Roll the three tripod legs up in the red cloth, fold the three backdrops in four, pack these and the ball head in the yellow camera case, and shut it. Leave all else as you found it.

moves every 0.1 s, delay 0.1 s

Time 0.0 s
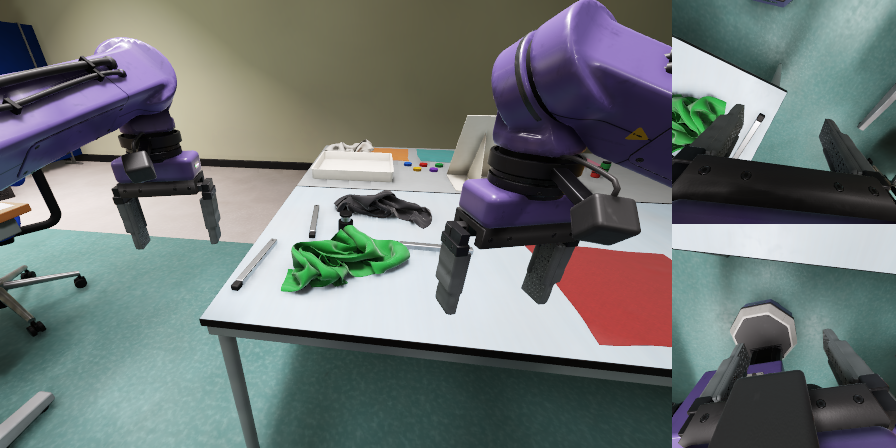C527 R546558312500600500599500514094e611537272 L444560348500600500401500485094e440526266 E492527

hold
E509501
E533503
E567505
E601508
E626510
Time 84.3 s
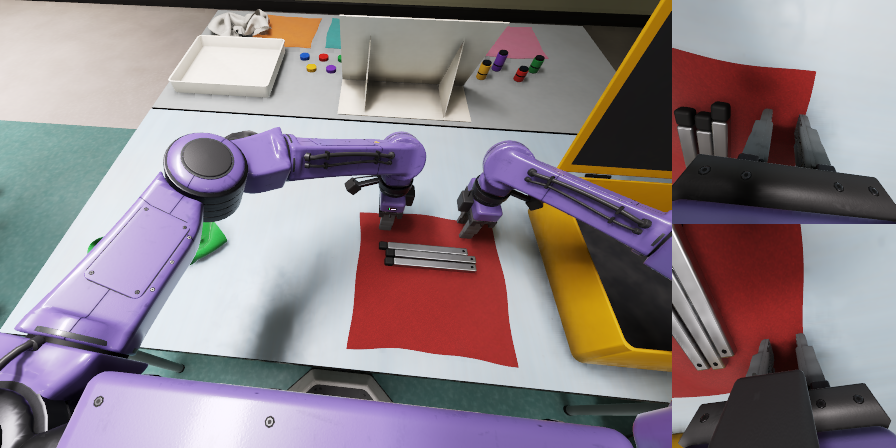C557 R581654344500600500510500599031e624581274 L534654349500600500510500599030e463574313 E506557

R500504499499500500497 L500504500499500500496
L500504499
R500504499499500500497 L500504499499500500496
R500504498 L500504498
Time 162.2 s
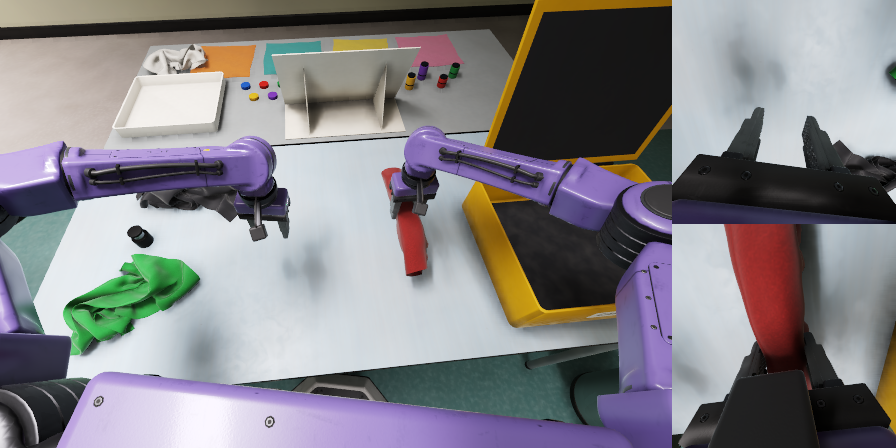C557 R547657357500600500599500510048e599576295 L469645336500600500400500507049e397567299 E506557

R506515500
R507513500
R509511501
R511511501
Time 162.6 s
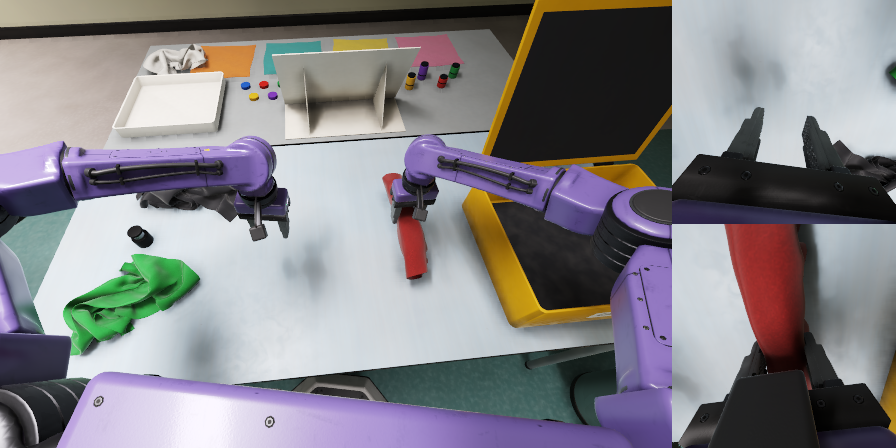C557 R549662357500600500599500510048e598579295 L469645336500600500400500507049e397567299 E506557

R514510501e505508497
R516509501e506508497
R517508502e508507494
R518508502
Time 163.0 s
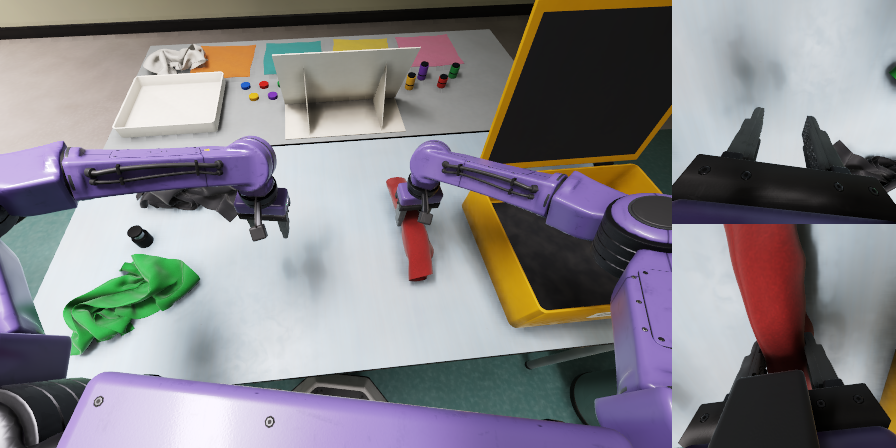C557 R553666357500600500599500510048e600581294 L469645336500600500400500507049e397567299 E506557

R518507502
R517507501
R517506501
R517506501
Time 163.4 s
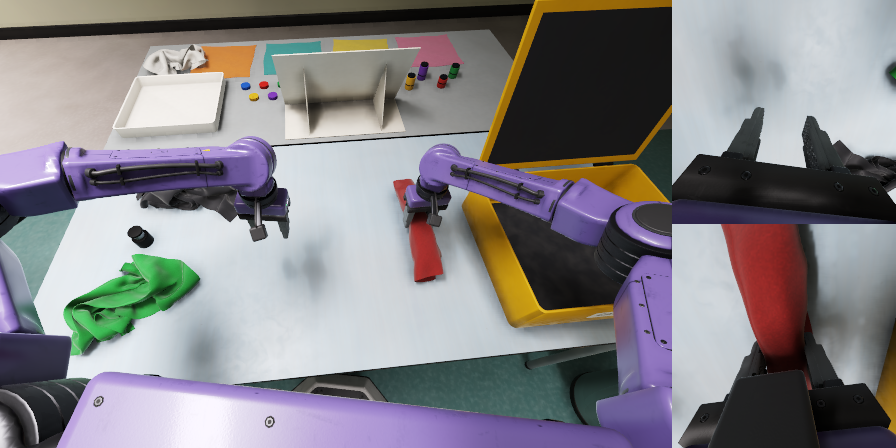C557 R558669358499600500599500510048e602583293 L469645336500600500400500507049e397567299 E506557

R517506502
R517505502
R517505502
R517504501
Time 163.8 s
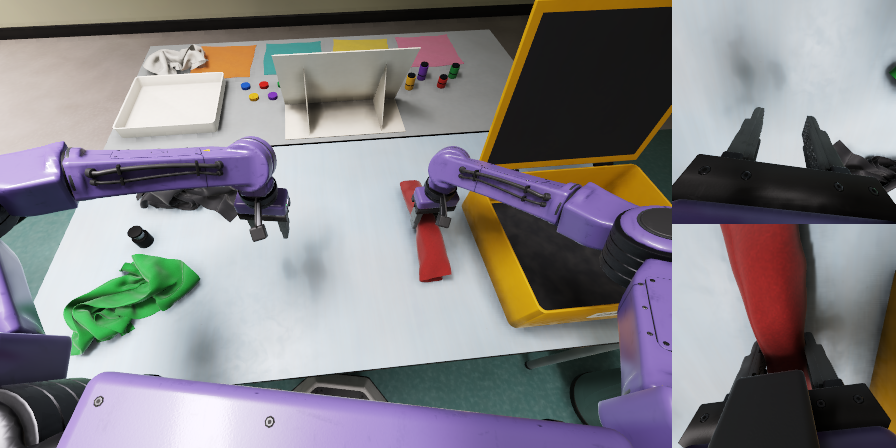C557 R564671359500600500599500510048e603583292 L469645336500600500400500507049e397567299 E506557

R517504501
R517503501
R515502502e505505496
R512501502
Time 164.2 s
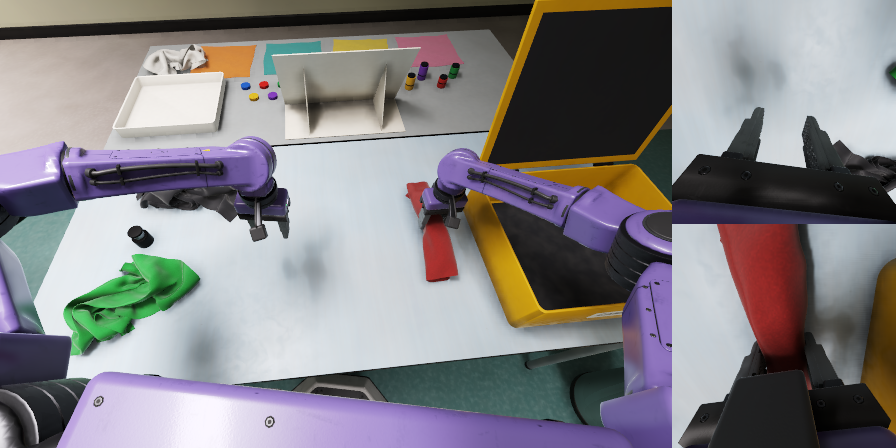C557 R569673359500600500599500510048e605584291 L469645336500600500400500507049e397567299 E506557

hold
R504500500
hold
hold
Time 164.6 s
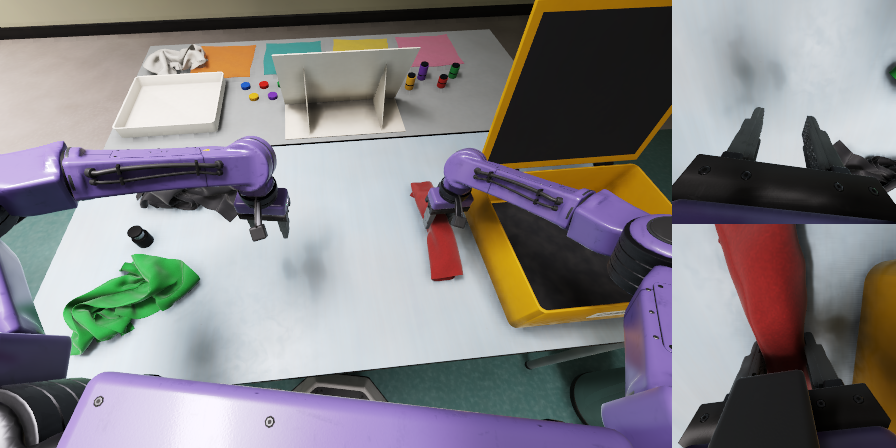C557 R573673360499600500599501510048e606585290 L469645336500600500400500507049e397567299 E506557

hold
R501501500
R501502500
R501503500
R502504500
R502505500
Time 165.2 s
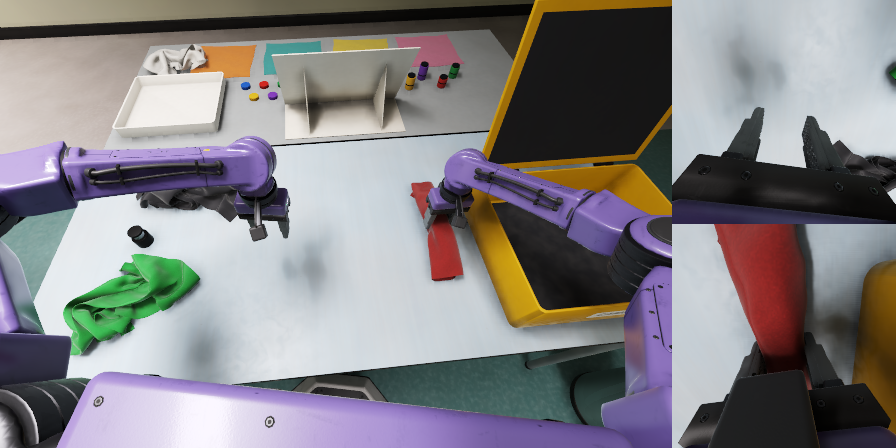C557 R573673360499600500599501510048e606585290 L469645336500600500400500507049e397567299 E506557

R500500500
hold
hold
hold
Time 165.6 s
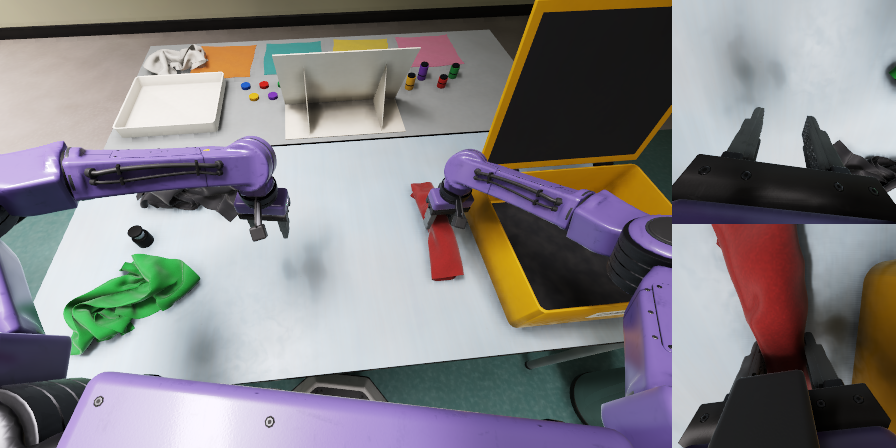C557 R573674360500600500599500510048e606585290 L469645336500600500400500507049e397567299 E506557

hold
hold
R500500500500500500490
hold
R500500499
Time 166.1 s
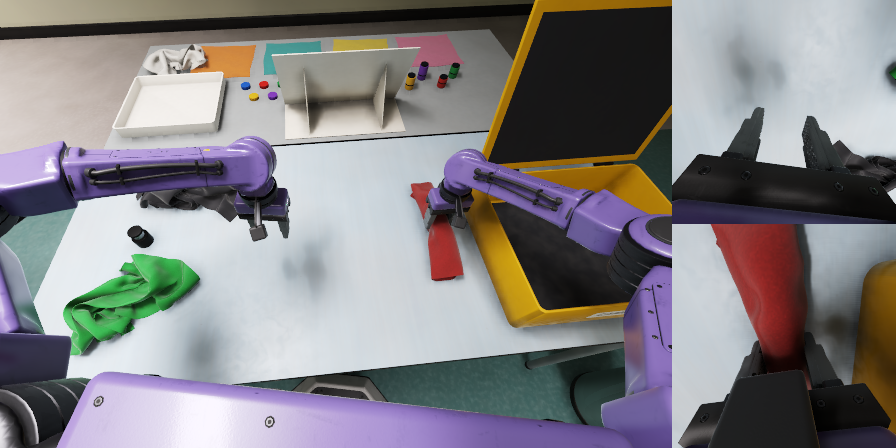C557 R573674360500600500599500510047e606585290 L469645336500600500400500507049e397567299 E506557

R499500499
hold
R500501500
hold
R500501500
